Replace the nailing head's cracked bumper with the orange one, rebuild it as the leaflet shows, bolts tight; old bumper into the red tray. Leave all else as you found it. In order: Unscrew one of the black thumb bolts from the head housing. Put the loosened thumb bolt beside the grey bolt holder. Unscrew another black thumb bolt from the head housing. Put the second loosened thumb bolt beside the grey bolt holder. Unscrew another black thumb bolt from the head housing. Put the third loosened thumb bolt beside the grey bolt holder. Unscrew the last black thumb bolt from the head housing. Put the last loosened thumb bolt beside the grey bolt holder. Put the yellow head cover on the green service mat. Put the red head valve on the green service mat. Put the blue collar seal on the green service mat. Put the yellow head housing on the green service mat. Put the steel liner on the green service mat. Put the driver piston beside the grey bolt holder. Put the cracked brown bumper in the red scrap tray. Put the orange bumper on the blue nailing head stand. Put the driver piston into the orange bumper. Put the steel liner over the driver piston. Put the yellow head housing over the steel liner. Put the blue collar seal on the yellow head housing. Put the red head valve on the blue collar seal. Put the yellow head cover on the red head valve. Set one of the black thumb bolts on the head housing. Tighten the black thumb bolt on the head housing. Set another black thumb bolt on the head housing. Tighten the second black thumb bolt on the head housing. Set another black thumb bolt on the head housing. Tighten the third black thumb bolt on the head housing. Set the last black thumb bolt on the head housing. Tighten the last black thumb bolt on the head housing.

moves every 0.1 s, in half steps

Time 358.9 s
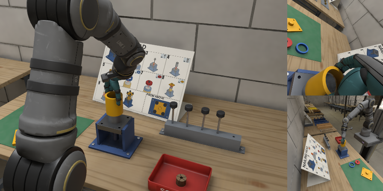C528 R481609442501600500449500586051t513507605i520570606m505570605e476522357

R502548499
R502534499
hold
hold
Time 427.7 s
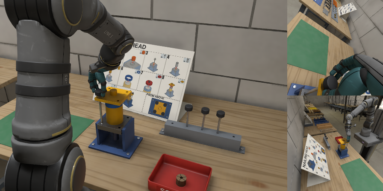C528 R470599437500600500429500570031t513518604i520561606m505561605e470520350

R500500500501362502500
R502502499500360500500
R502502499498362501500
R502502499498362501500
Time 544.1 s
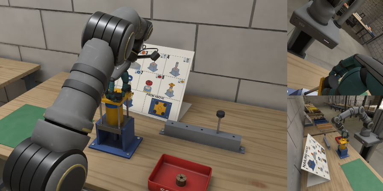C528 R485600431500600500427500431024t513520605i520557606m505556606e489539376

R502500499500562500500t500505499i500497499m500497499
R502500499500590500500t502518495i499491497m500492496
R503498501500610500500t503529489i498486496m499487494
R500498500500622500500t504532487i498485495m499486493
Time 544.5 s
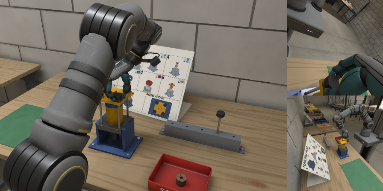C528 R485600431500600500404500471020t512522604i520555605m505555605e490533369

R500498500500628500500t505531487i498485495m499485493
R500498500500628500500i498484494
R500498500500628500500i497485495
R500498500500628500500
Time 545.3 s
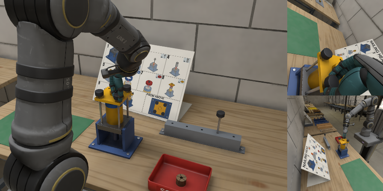C528 R485600431500600499466501594019t512523604i519555605m505554605e473518342

R499498498500588500500
R500498500500572500500
R498500501500566500500
R498500501500566500500
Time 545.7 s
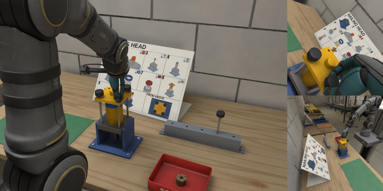C528 R485600431500600499515501599019t512523604i519555605m505554605e468517337

R498498501500566500500
R498498501499566498500
R498498501501568497500
R498498501501572497500
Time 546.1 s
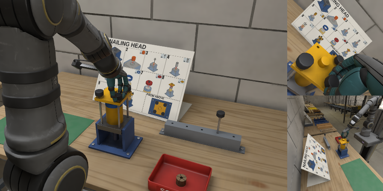C528 R485600431499600499552501586019t512523604i519555605m504555605e467517338

R499498503501570497500
R499498503501562497500
R499498503499554498500
R499498503499548498500
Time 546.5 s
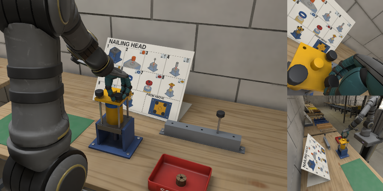C528 R485600431500600500580500560019t512523604i519555605m504555605e469517343

R499498503499548498500t506530487i498483494
R499498503499546498500
R501498502500548500500
R501498502500546500500
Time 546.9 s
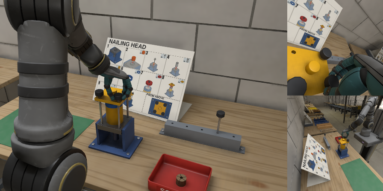C528 R485600431500600500592500538019t512523604i520555605m504554605e471519349

R499498503500548500500
R499498503499546498500
R499498503499548498500
R499498503499546498500
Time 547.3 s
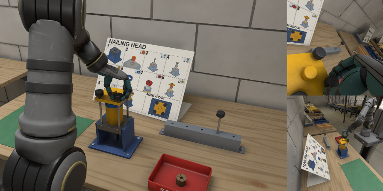C528 R485600431500600500600500507019t513523604i520555605m505554605e472521355

R501498502500548500500
R501498502500546500500
R501498502498548501500
R501498502498546501500
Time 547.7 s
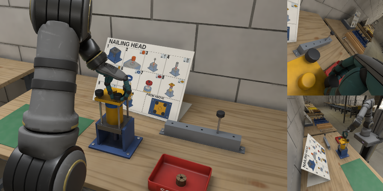C528 R485600431500600501598500483019t511523604i520555605m505555605e473524362

R501498502498548501500
R500498500500548500500
R500498500500542500500t510530487
R500498500500534500500
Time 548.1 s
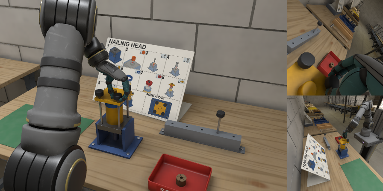C528 R485600431500600500588500453019t508523604i520554605m505556605e473528368

R500498500500524500500
R500498500500518500500t513530487
R499498498500516500500
R499498498498516501500
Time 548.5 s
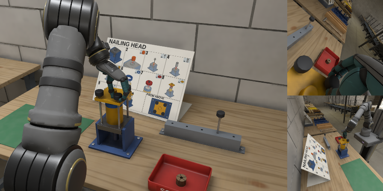C528 R485600431500600500582500443019t508523604i520554605m505556605e474530370

R500500500500496500500
Rt514530487m499483493
hold
Rt514531486
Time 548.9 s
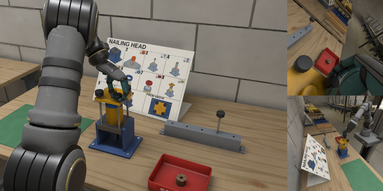C528 R485600431501600500583500444019t509523604i520554605m505555605e473530370

hold
Rt508516495i498491497m500492497
R503498501500498500500t499500500i500499500m500499500
Rt500499500i500501500m500501500
Rt500499500i500502500m500501500
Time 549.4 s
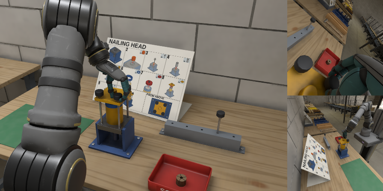C528 R485600431501600500584500445023t508521604i521556606m505557606e473529369

R500500500t501499500i500502500m500502500
Rt501498500i500503500m500502500
R502494499t503492500i500507500m500508499
R502486499t503494500m500507499
R502474499t503496501i499504500m501504500
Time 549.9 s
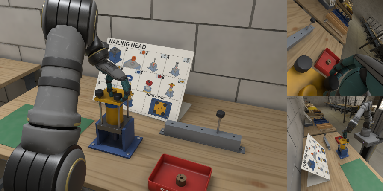C528 R485599431501600500584500445035t510515604i521562606m505564605e473529369

R502464499t502499500m501500500
R502466499
R503478501t501501500m500499500
hold
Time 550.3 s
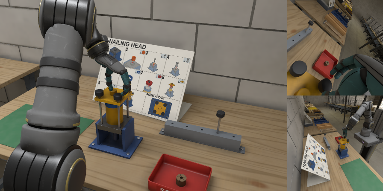C528 R485594431501600500584500445036t512515604i520563606m506564605e473528368

hold
hold
hold
R507488500499496503500t500497500i500503500m500502500
R517478501499490503500
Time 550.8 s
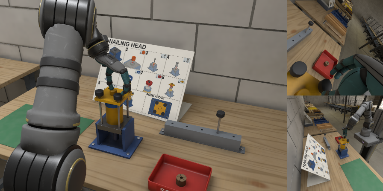C528 R485594431501600500584500446036t512515604i520564606m505564605e473528368

R545478505500470500500i500502500m500502500
R576490509500448500500
R609504512500426500500
R630516515500412500500
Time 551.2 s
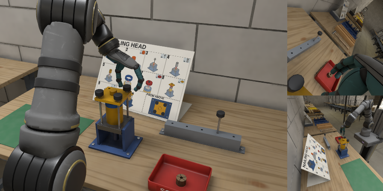C528 R496592433500600500595500469040t512513604i520566606m505566605e475525362

R639528515500404500500
R642538515502402499500
R640544516502404499500
R640546516502404499500
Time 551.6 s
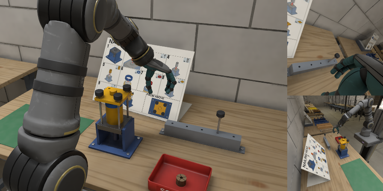C528 R520598435500600499597501525041t512513604i520566606m505566605e480522355

R637548516503404501500e578520489
R640550516503404501500e609536486
R640550516503404501500e644564478
R641548518503404501500
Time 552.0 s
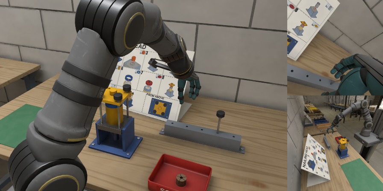C528 R543606438499600498568502574041t512513604i520566606m505566605e497528353

R638542517504408500500
R632536514506414501500
R608530510506432501500
R579526505506450501500
